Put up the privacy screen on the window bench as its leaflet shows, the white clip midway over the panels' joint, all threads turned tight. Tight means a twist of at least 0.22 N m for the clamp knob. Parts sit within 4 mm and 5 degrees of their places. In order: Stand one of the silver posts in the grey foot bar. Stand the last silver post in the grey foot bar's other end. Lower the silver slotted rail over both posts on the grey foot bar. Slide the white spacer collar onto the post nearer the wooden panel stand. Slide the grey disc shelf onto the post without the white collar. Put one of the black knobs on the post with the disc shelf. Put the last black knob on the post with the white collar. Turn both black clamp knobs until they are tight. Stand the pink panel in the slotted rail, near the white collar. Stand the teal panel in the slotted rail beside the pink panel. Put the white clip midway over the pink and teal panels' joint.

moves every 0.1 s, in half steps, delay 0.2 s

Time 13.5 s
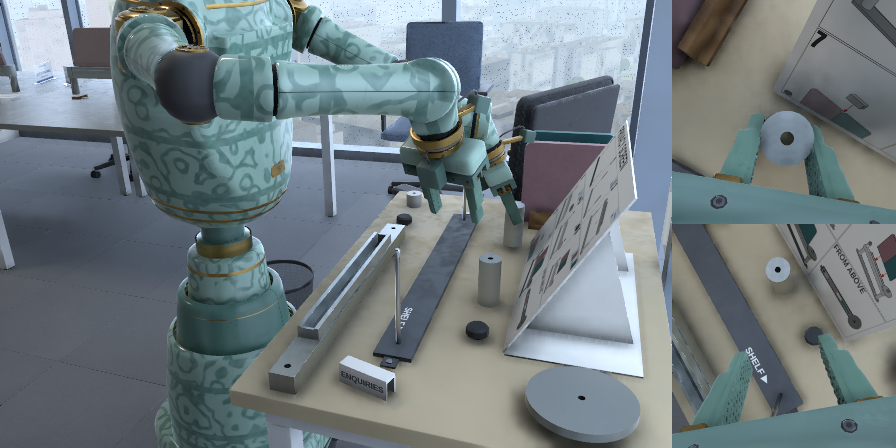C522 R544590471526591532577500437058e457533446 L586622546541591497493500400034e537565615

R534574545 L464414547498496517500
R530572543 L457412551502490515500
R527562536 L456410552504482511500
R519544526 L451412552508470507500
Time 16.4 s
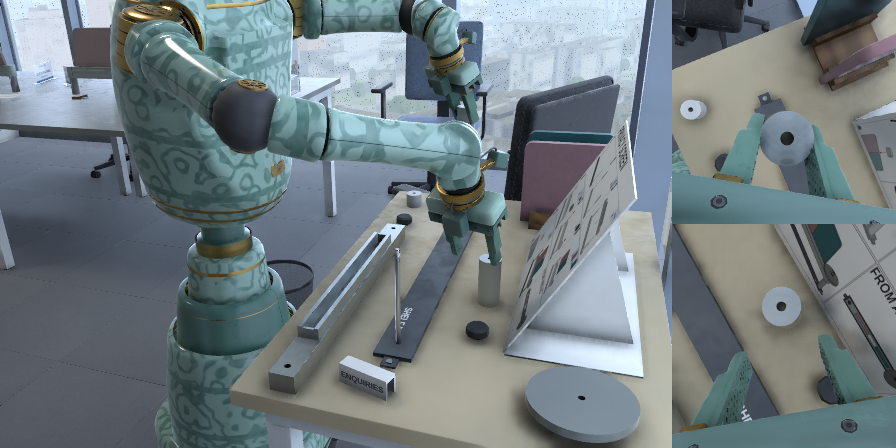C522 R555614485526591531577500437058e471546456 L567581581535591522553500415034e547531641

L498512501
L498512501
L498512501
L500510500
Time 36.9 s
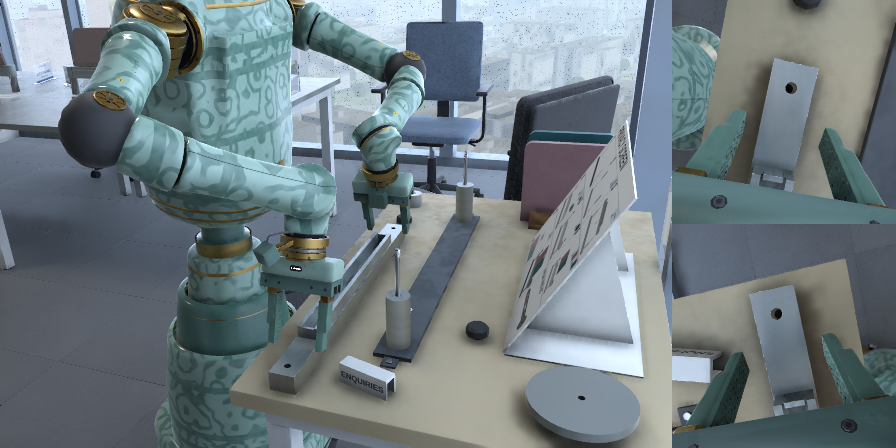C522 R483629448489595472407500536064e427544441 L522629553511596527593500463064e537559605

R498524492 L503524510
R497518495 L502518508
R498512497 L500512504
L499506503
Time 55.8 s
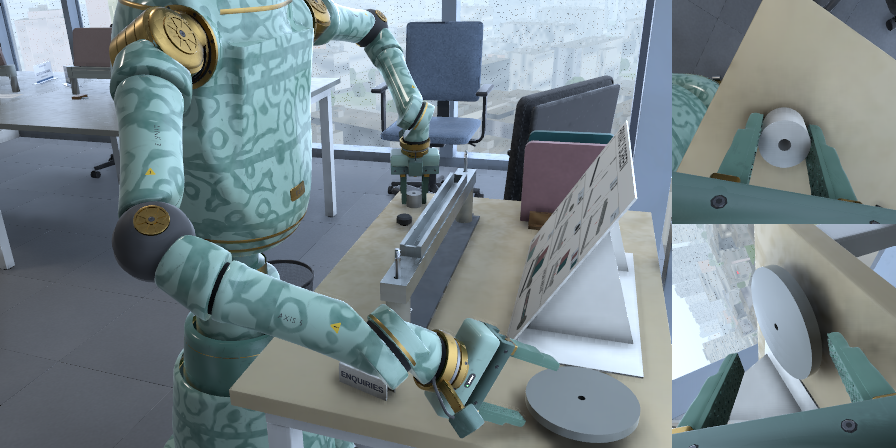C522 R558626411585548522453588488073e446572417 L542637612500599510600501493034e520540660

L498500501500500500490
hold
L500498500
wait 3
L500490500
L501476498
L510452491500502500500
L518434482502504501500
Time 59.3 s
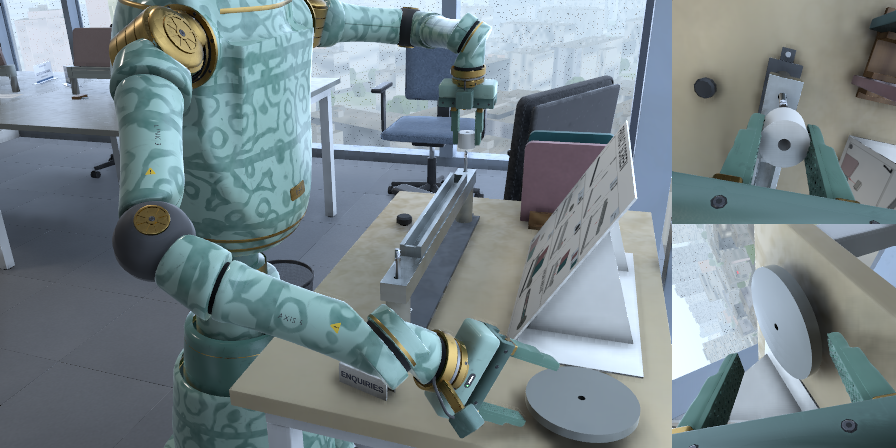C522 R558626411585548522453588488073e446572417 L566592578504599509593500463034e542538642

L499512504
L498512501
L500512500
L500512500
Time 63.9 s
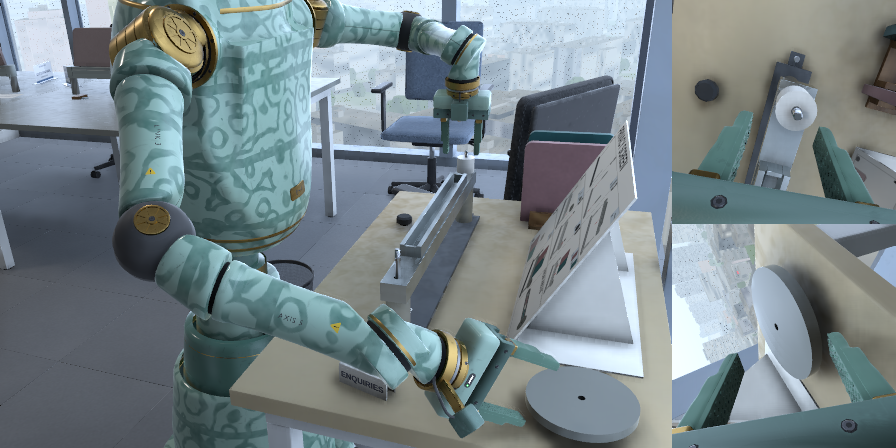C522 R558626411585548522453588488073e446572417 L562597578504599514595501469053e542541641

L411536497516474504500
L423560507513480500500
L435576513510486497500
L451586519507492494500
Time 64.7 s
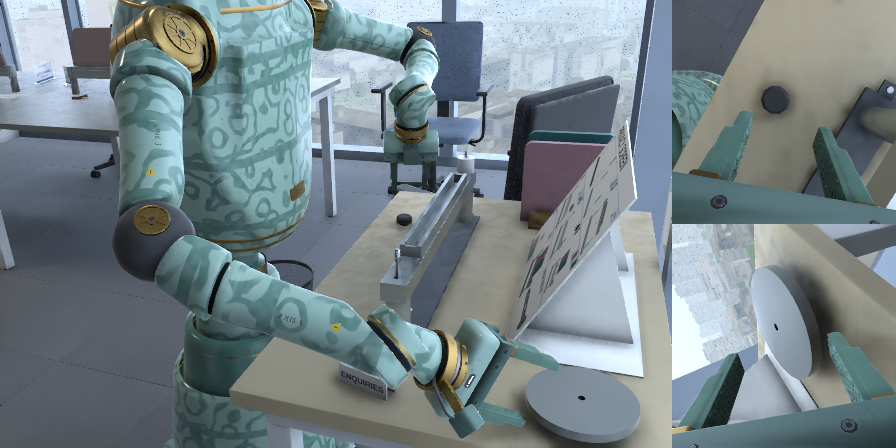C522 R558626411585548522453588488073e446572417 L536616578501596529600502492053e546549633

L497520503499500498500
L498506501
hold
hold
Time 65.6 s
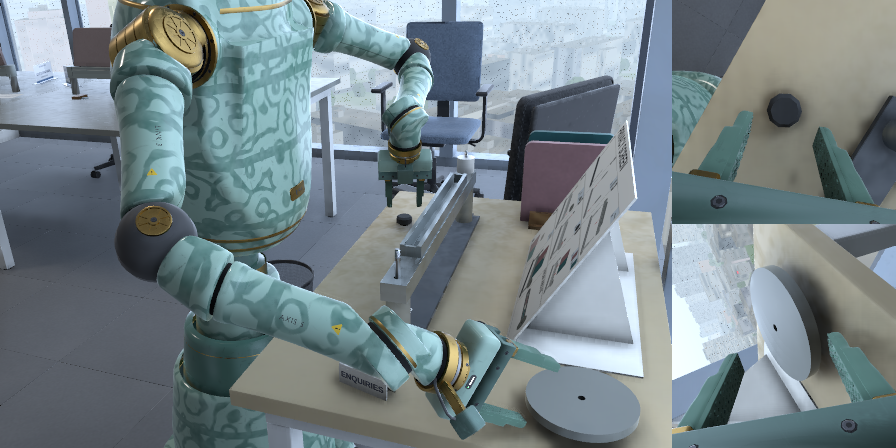C522 R559626412585548522453588488073e447572418 L533626580502596529600500493053e543555633

R527510507
R525504507
R518500505
R511498503
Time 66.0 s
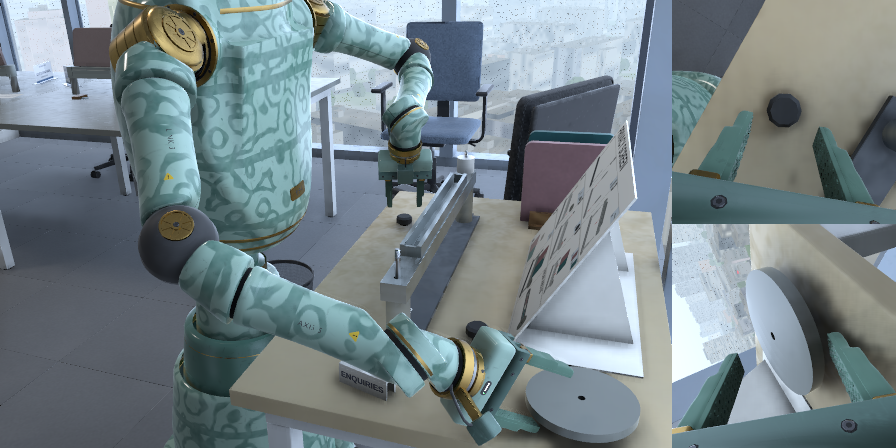C522 R564629413585548522453588488073e452575421 L533626580502596529600500493053e543555633

hold
R502500501
R500500500
R500500500500500500460
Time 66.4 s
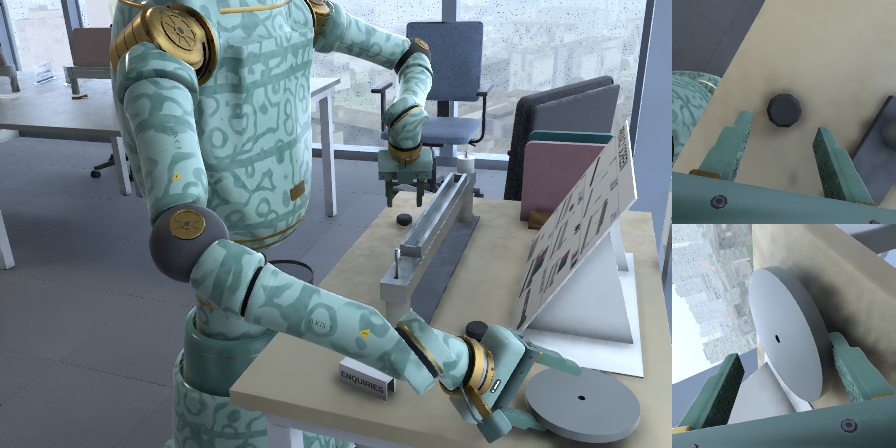C522 R566629414585548522453588488073e455575422 L533626580502596529600500493053e543555633

R498498499500500500460
R498498501500500500460
R500498500500500500465
R500500500
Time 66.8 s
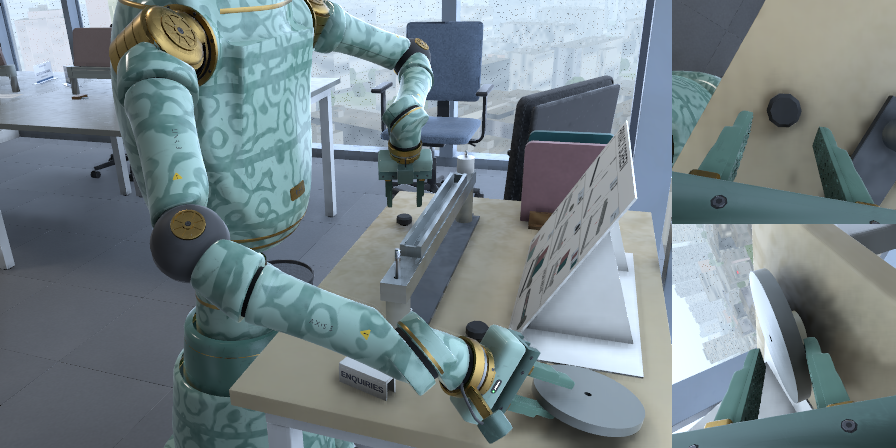C522 R566629413585548522453588488025e455575422 L533626580502596529600500493053e543555633

hold
R496504499
R496496499
R496486499
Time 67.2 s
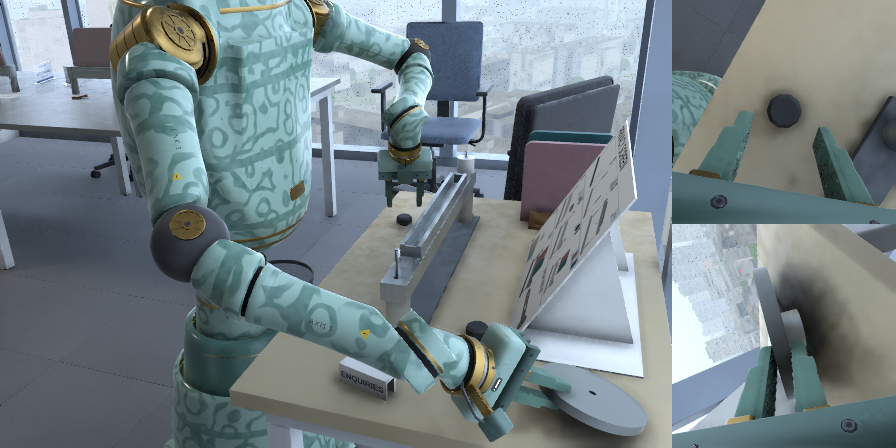C522 R566628414585547522455588488014e455575422 L533626580502596529600500493053e543555633

R498474501
R498468501
R499470498
R500480500
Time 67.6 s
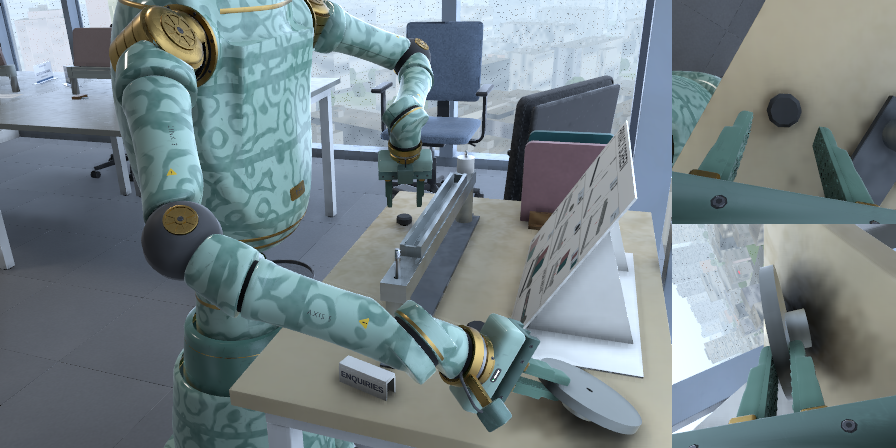C522 R566625414585548522454588488012e454573420 L533626580502596529600500493053e543555633

R501490502
hold
hold
R489484505501494496500
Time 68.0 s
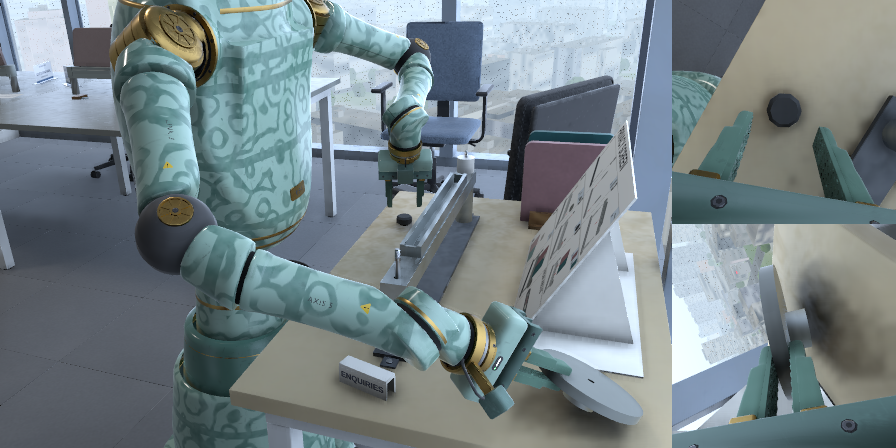C522 R566622414585549522453587488012e453570417 L533626580502596529600500493053e543555633

R478470509502486493500
R459448516505474490500
R443430526506464486500
R433418533507458483500
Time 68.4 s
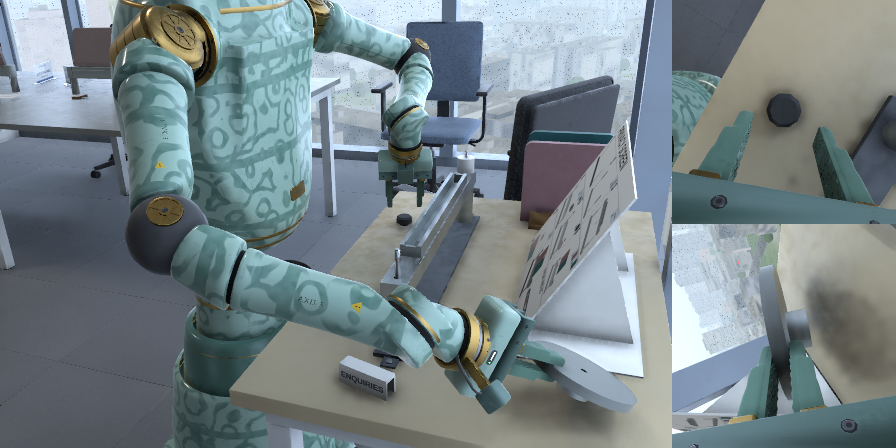C522 R564619414585547526455588486012e451570416 L533626580502596529600500493053e543555633

R427418543511454482500
R424424554515450481500
R422432561517448480500
R422440567518448482500
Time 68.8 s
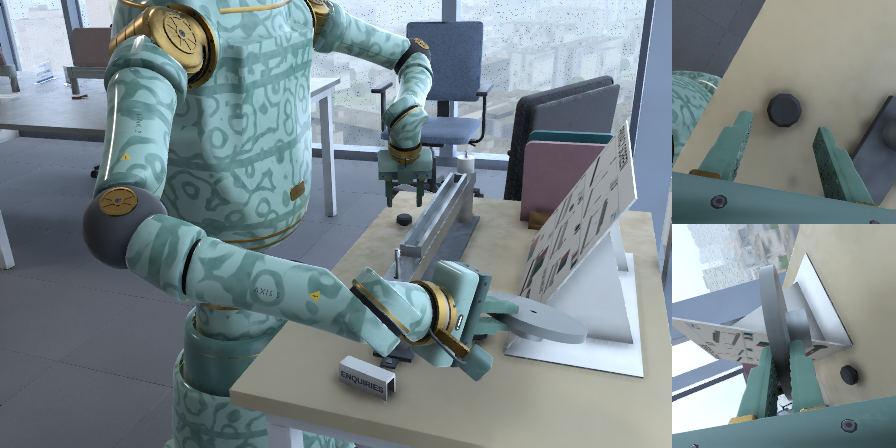C522 R551604421578536551469593480012e441565413 L533626580502596529600500493053e543555633

R419446570520448484500
R417452573523448485500
R416460569523448487500
R426474560522452491500
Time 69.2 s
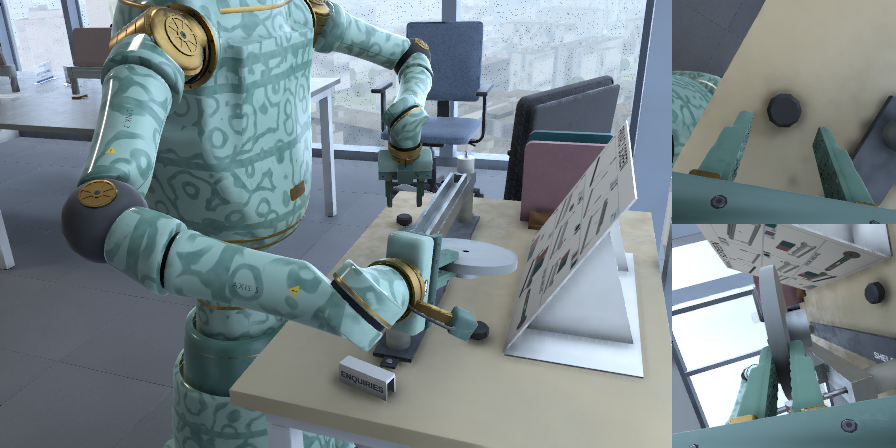C522 R533590436553518583490598485012e436563411 L533626580502596529600500493053e543555633

R442490544519460494500
R464502527513474496500
R481506514508486498500
R492504507504494499500
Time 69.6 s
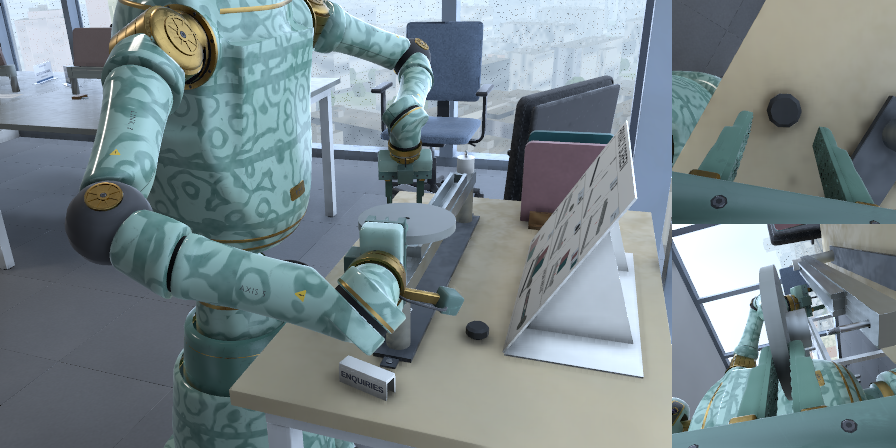C522 R519586447526503597499600497012e437563412 L533626580502596529600500493053e543555633

hold
hold
hold
R501500504
R500504506
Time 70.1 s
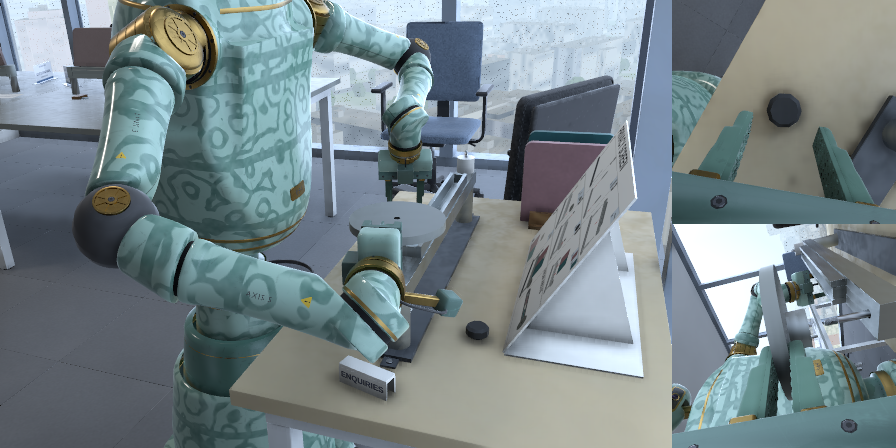C522 R518587448522501598500600499012e438565412 L533626580502596529600500493053e543555633

R500506506
R499510504
R501512502
R500512500
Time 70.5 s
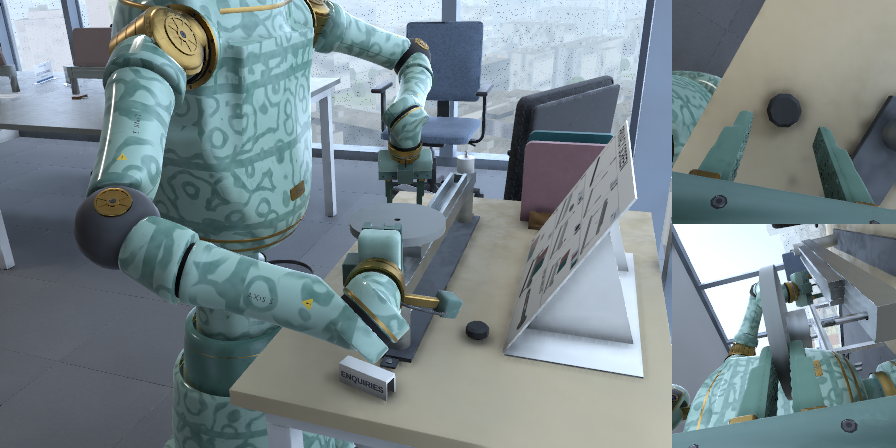C522 R518588449522501598500600499012e439565413 L533626580502596529600500493053e543555633

R500506500
R498502501
hold
hold
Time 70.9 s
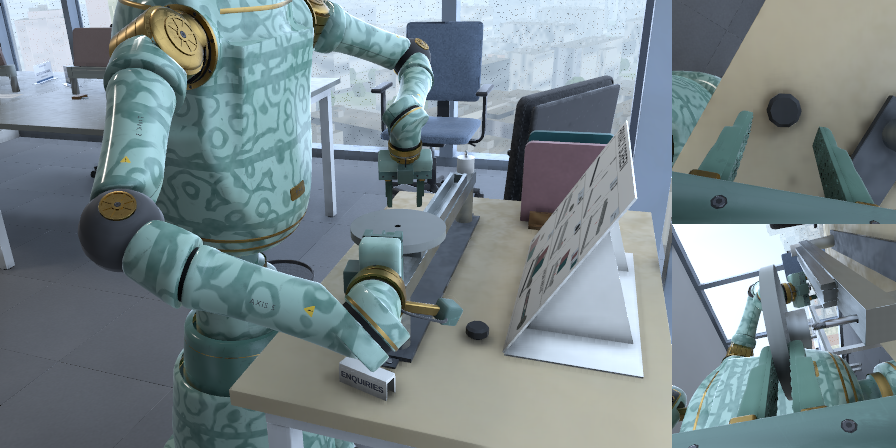C522 R518591449522501598500600499012e439566413 L533626580502596529600500493053e543555633

R500500500
R500504500
R500506500
R498506501
R498508501
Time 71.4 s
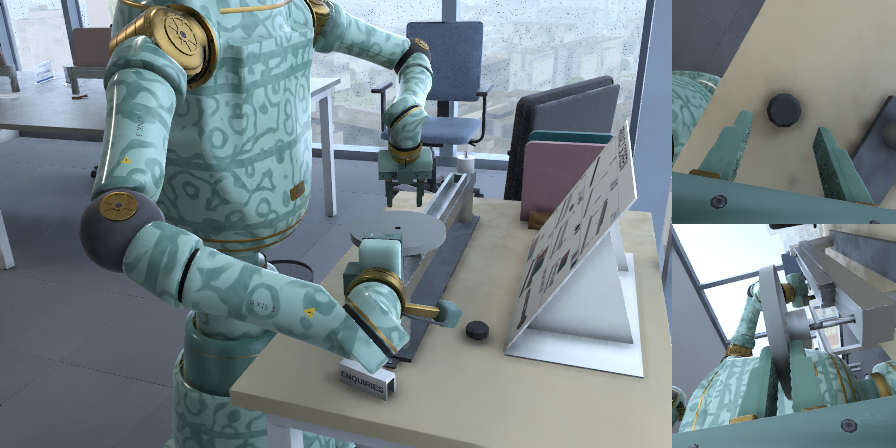C522 R518591449522501598500600499012e439567413 L533626580502596529600500493053e543555633

R498508501
hold
hold
R501500502
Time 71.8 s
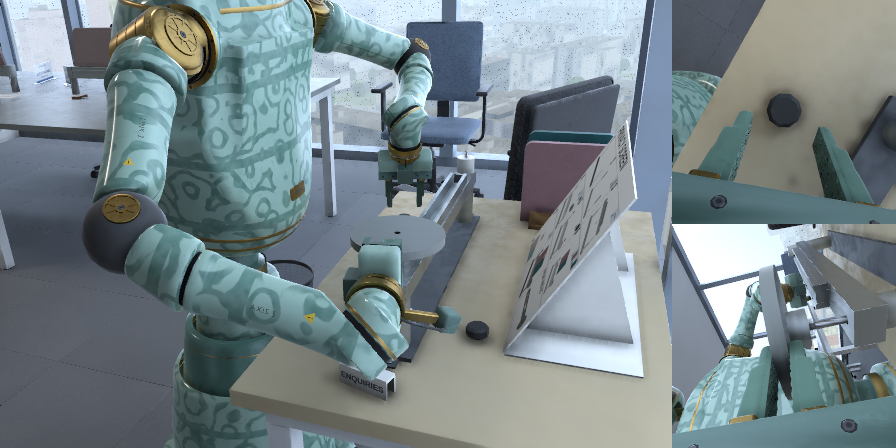C522 R518593449522501598500600499012e440567414 L533626580502596529600500493053e543555633

hold
hold
R498502501
R498506501
R501506502
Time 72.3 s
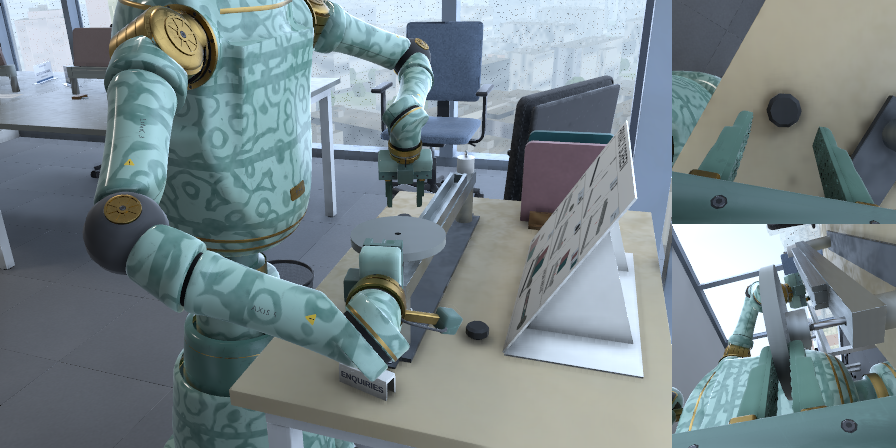C522 R518594449522501598500600499012e440568414 L533626580502596529600500493053e543555633

R501504502
R498504501
R496504501502500499500
R498502499
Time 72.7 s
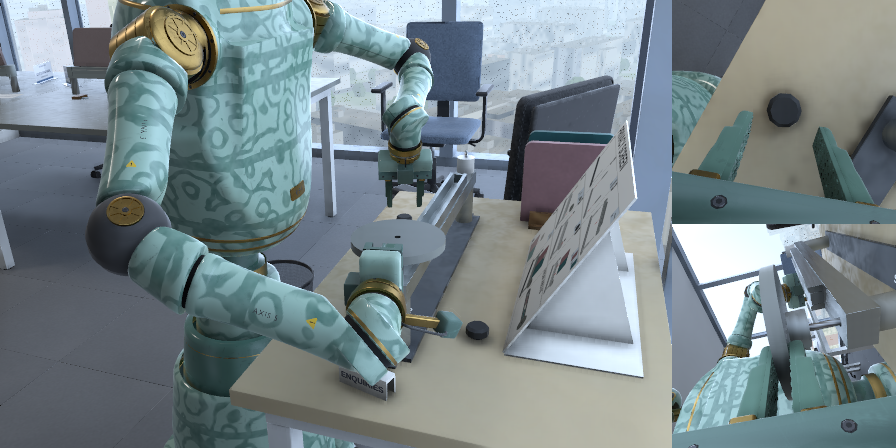C522 R518595449522501598500600499012e441568414 L533626580502596529600500493053e543555633

R499504498
R502504499
R504506501
R502502501
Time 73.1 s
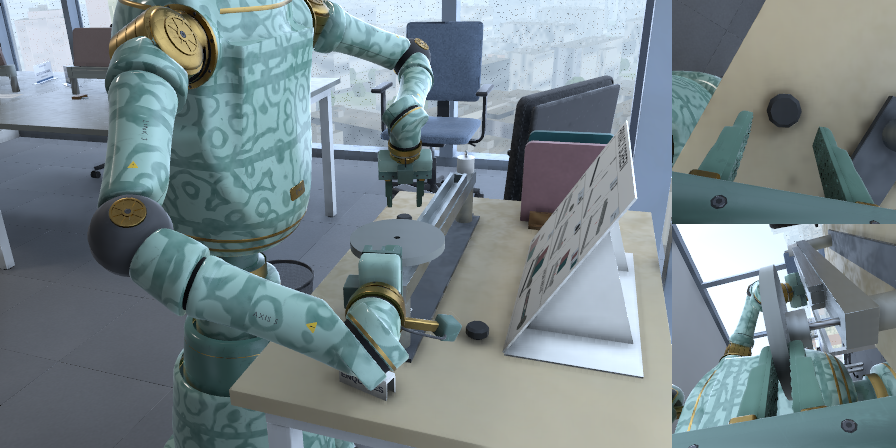C522 R518595449522499598500600501012e441569415 L533626580502596529600500493053e543555633

R498502501
hold
hold
hold
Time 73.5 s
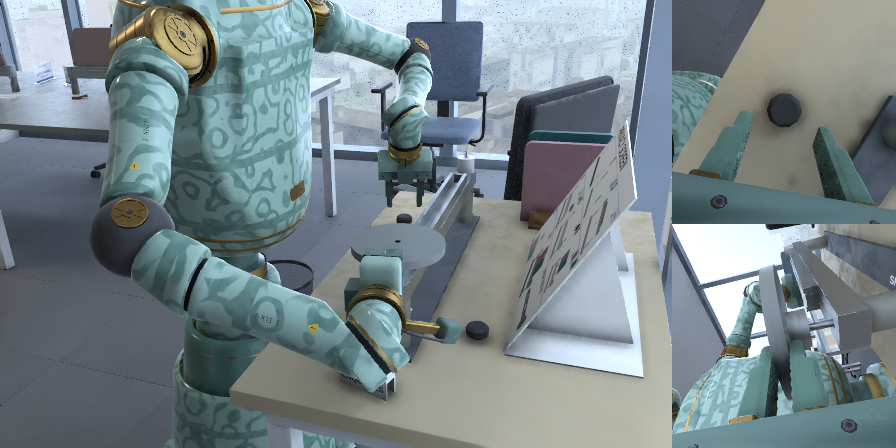C522 R518597449522500598500600500012e441569415 L533626580502596529600500493053e543555633

R500502500
R500508500
R501518502
R499524502
R498524501
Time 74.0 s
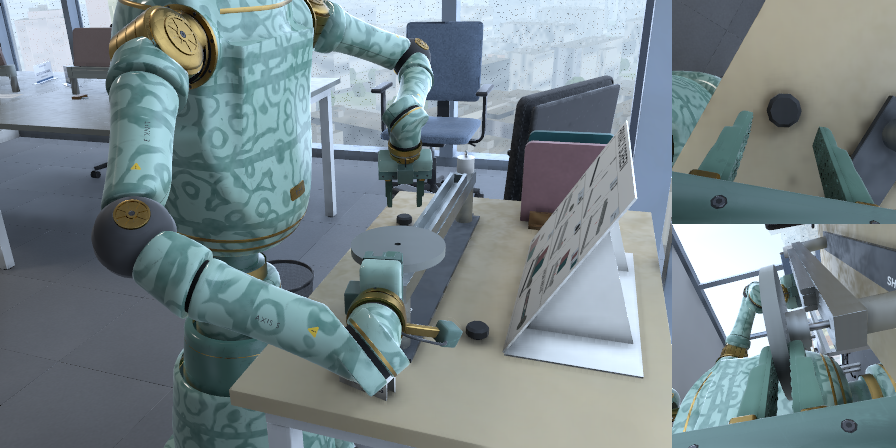C522 R518598449522500598500600500012e442569415 L533626580502596529600500493053e543555633

R500518500
R500510500
R500506500
hold
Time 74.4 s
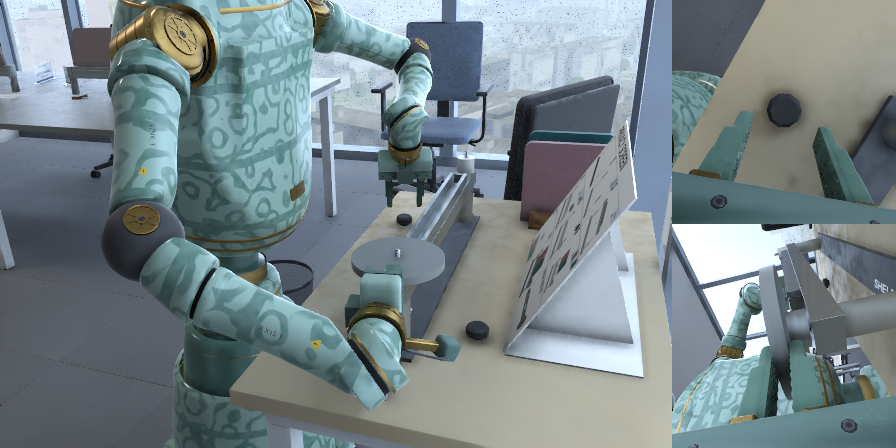C522 R518603449522500598500600500012e444571417 L533626580502596529600500493053e543555633

hold
R498500501498500501522
hold
R500500500
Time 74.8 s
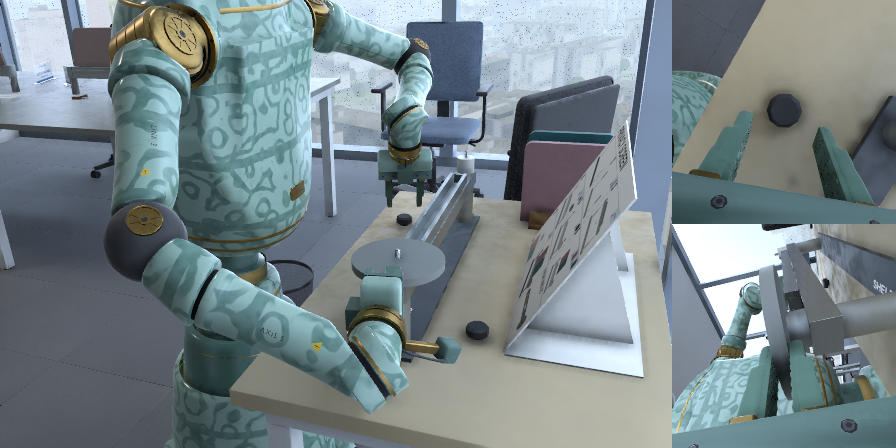C522 R518603449522500598500600500012e444572417 L533626580502596529600500493053e543555633

R500500500
R499500498
R497498489
R495498476
R492498461496498501500
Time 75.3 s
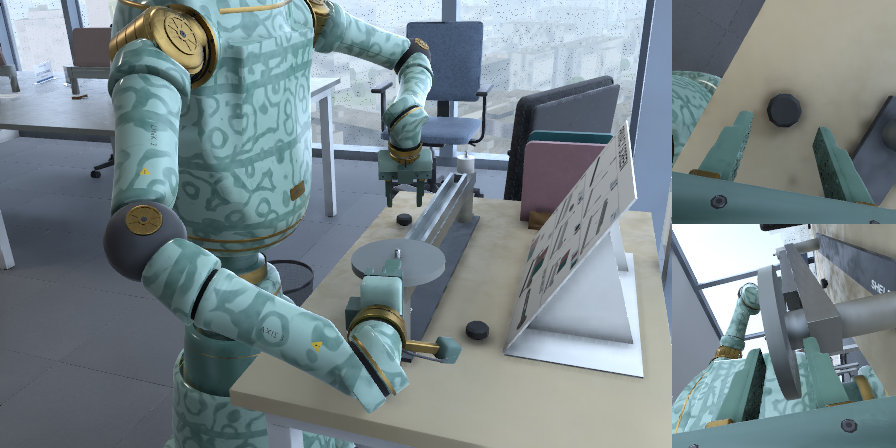C522 R518603449522500598500600500034e444572417 L533626580502596529600500493053e543555633

R492494452488494502500
R499484461472486504500
R508472479458478506520
R522460496447474505500
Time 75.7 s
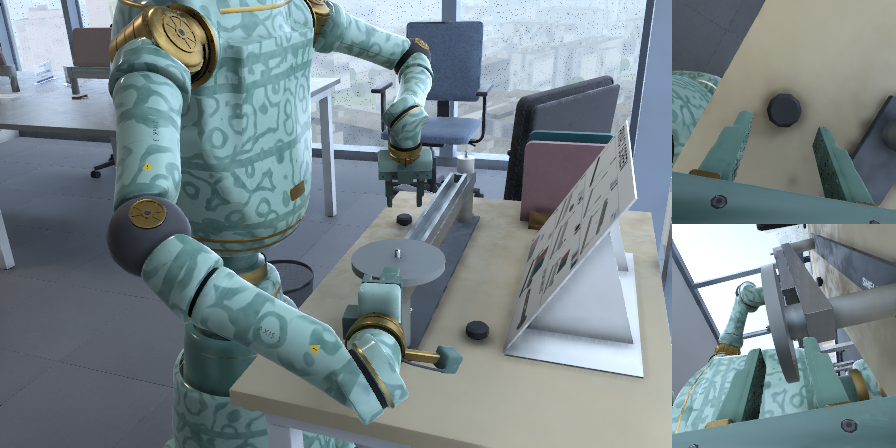C522 R517603443521502598499600498034e446569415 L533626580502596529600500493053e543555633

R535456506441472505500
R549462519438470502500
R561472530439472498500
R571488541439472493500
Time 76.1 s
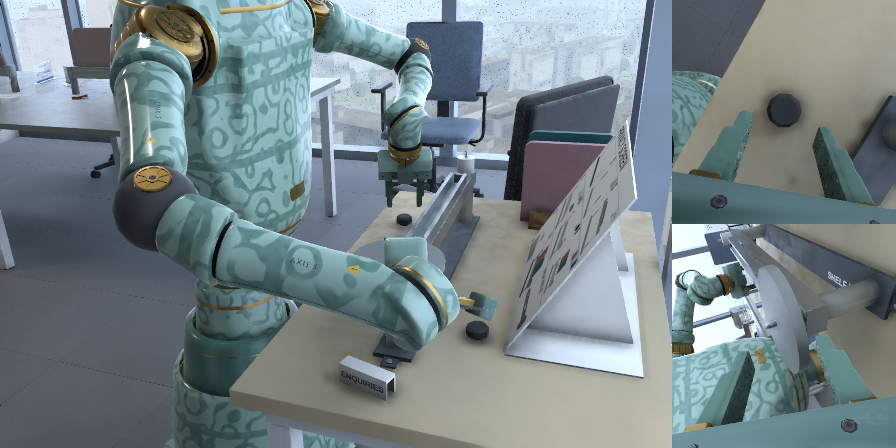C522 R519597439505533594498594467054e452558411 L533626580502596529600500493053e543555633

R576504550441472491500
R576520557442472488500
R570534558446474487500
R561552557449476484500
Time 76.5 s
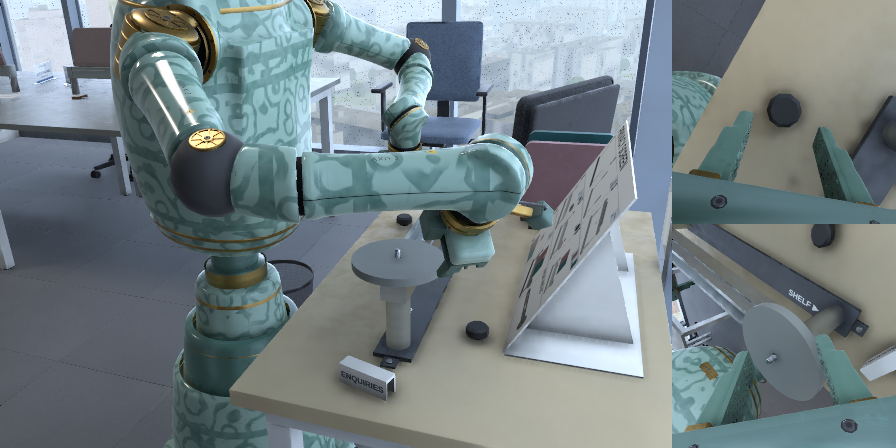C522 R535593447487574566513567427054e469550413 L533626580502596529600500493053e543555633

R551568552453476483500
R540582542457478484500
R527592536462478484500
R512594528468480483500
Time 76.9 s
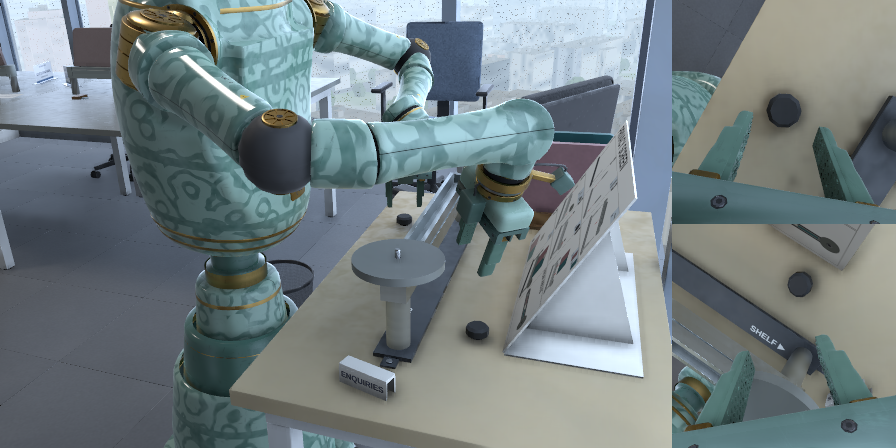C522 R549603459487594531534533412054e485549423 L533626580502596529600500493053e543555633

R501586518474480483500e501544523
R495562510481484487500
R495536506489490491500
R497514503
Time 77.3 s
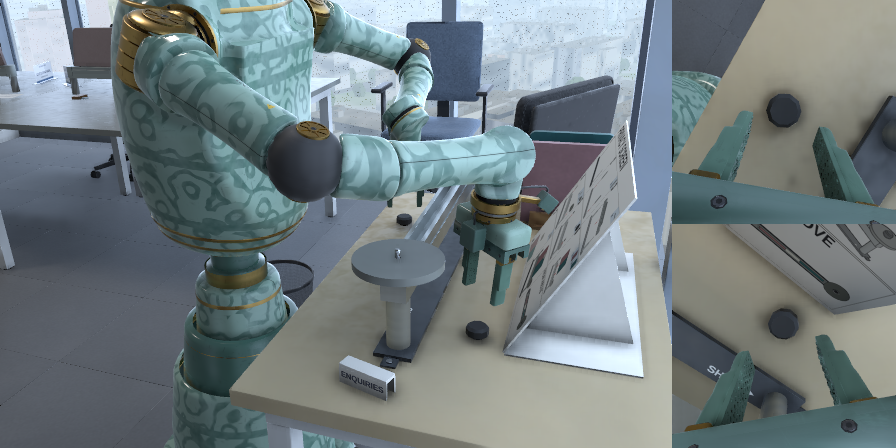C522 R553621465496600505550507413054e490556431 L533626580502596529600500493053e543555633

hold
R498500499500500500500
hold
hold
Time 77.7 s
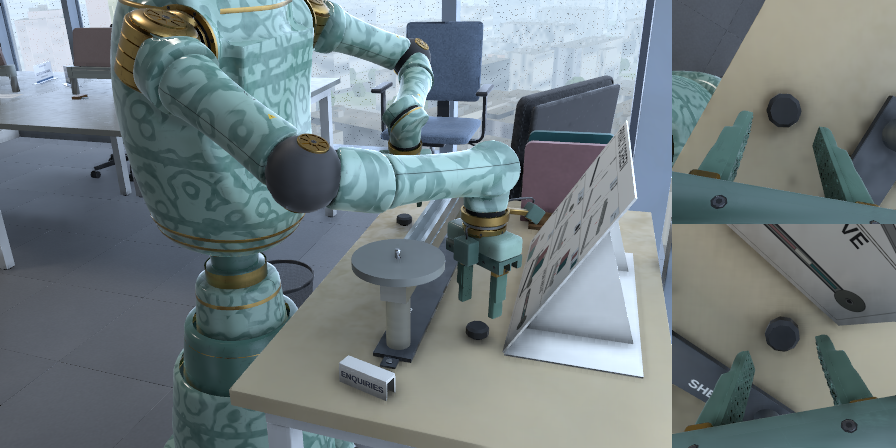C522 R552626466500600500554500416054e489558431 L533626580502596529600500493053e543555633

hold
R498508501
R498518501
R499532502
R499540502
R499542502
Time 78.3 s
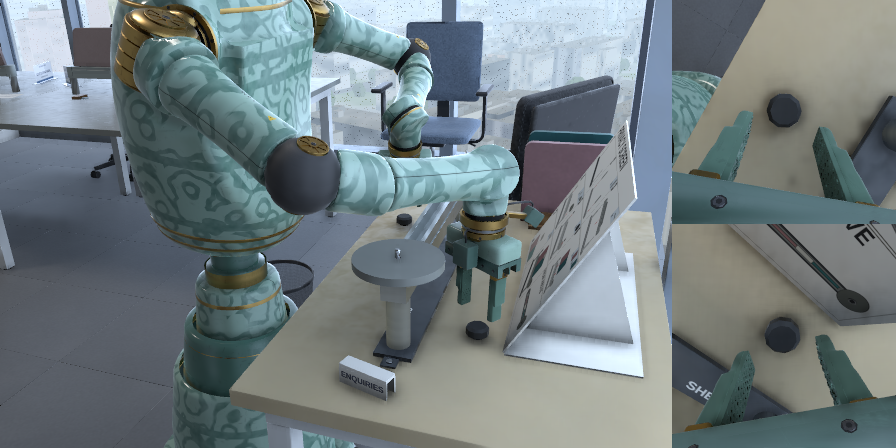C522 R552628466500600500554500416054e489559432 L533626580502596529600500493053e543555633

R501534502
R498524501
R498514501
R500506500
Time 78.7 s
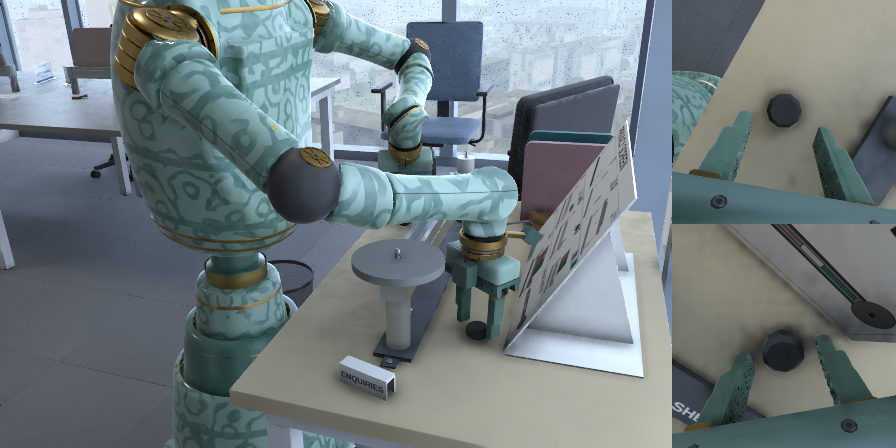C522 R552637466499600500554501416054e489563435 L533626580502596529600500493053e543555633

hold
hold
R498498501500500500460
R498498501500500500460
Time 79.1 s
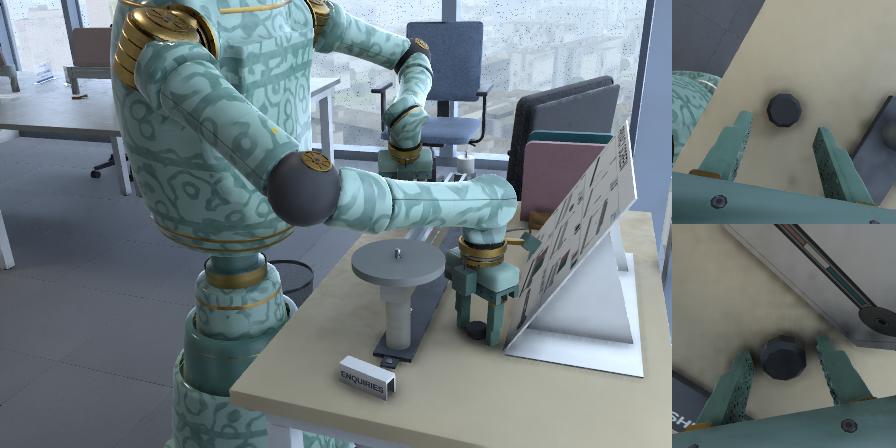C522 R552639466500600500554500416054e489564435 L533626580502596529600500493053e543555633

R500500500499500498461
hold
R500500500500500500500
hold
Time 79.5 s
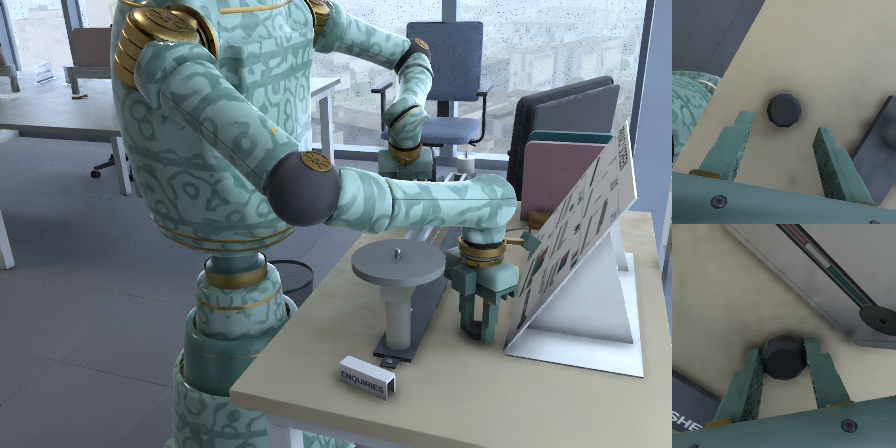C522 R552639466500600500554500416035e489564435 L533626580502596529600500493053e543555633

hold
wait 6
R500490500
R502474499500498500500
R503446497499488504500
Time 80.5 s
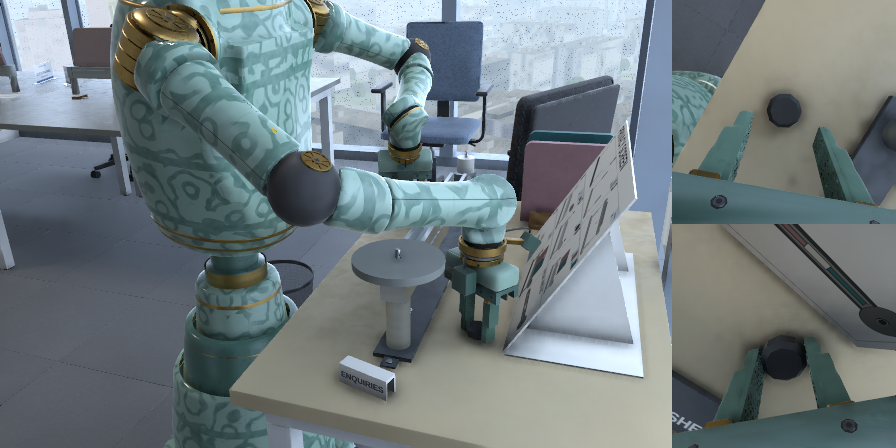C522 R552639466500600500554500416035e489564435 L533626580502596529600500493053e543555633

R505422496500478508500
R508404491500464508500
R508396485500454508500
R502394479500448506500
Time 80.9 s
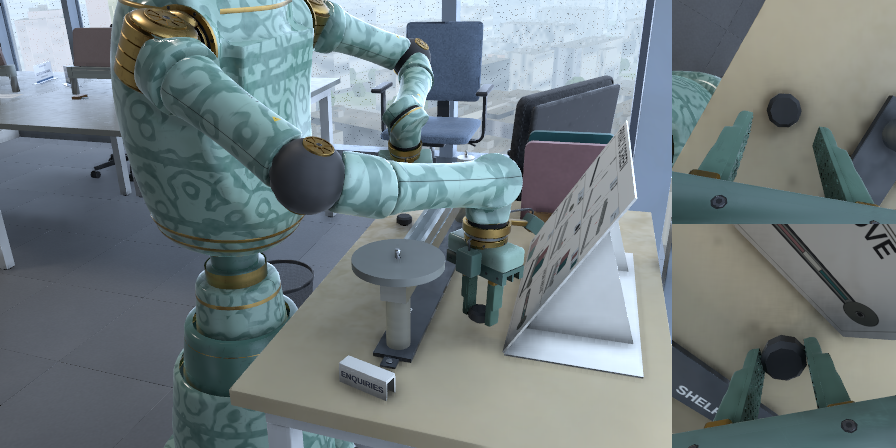C522 R552631466498600500558501419035e491558433 L533626580502596529600500493053e543555633

R495398476501446504500e501434475
R486408475502442501500
R480418477502442499500
R475430478502442499500
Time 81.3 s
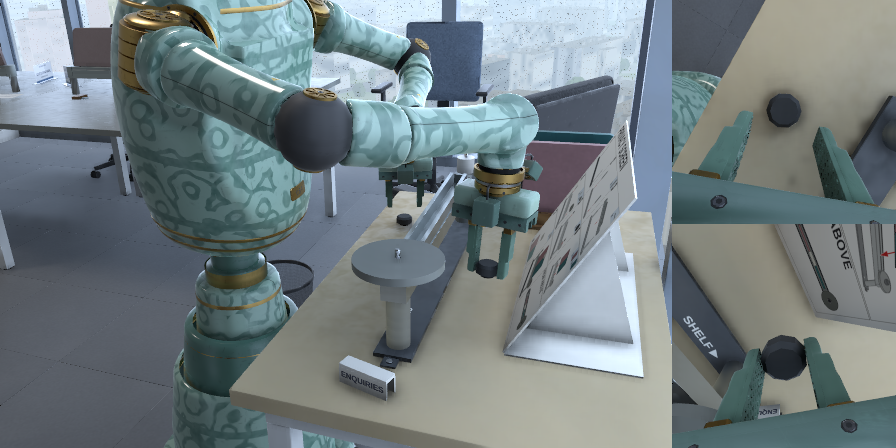C522 R553607462494600498585504447035e493543428 L533626580502596529600500493053e543555633

R470442482504442499500
R465456488504442499500
R464466490502442499500
R462478493502442499500
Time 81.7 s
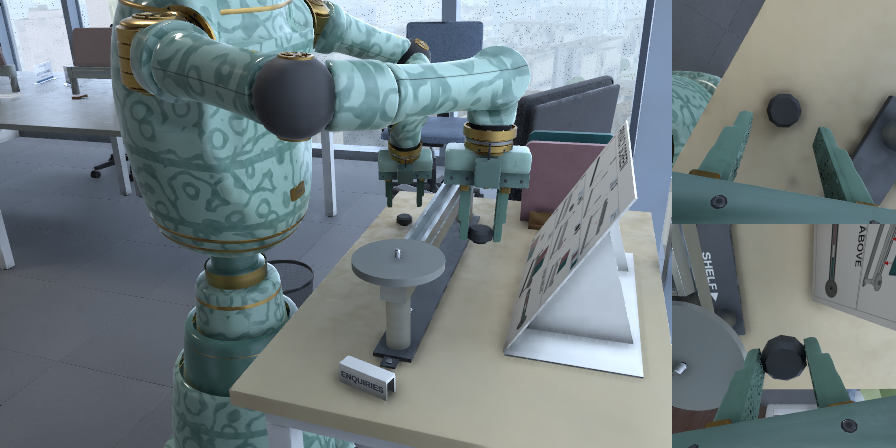C522 R549592457496600498599503487035e488532422 L533626580502596529600500493053e543555633

R463486494502442501500
R463494496502442501500
R466500498502442499500
R468504499502442499500
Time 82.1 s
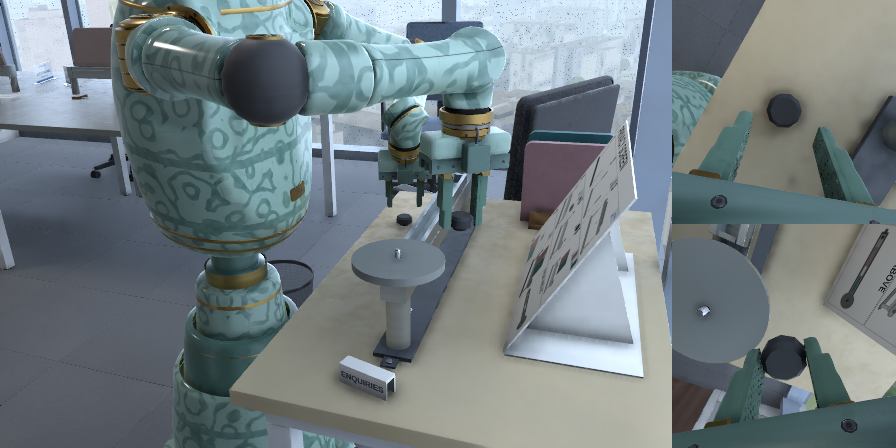C522 R541587456498600498596502529035e482527416 L533626580502596529600500493053e543556633

R466508500502444499500
R467508502504444499500
R468510503504444501500
R470516505502446501500
